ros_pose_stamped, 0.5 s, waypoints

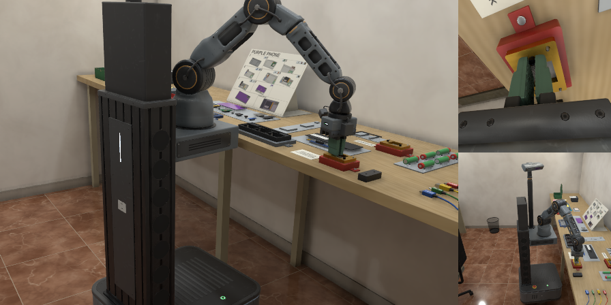R 259 -442 43, 0 0 -100, 96 -29 0, 7. Base. Camera -895 -1142 422, 67 68 -29, 72 -70 4
pose: {position: {x: 0.2588, y: -0.4424, z: 0.0434}, orientation: {x: 0.802, y: 0.597, z: 0.000, w: 0.002}}
gripper: {position: 0.0069}
base: {forward: 0.0000, left: 0.0000, turn_left: 0.000}

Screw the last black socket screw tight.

pose: {position: {x: 0.2477, y: -0.4308, z: 0.0442}, orientation: {x: 0.998, y: 0.061, z: -0.002, w: -0.001}}
gripper: {position: 0.0002}
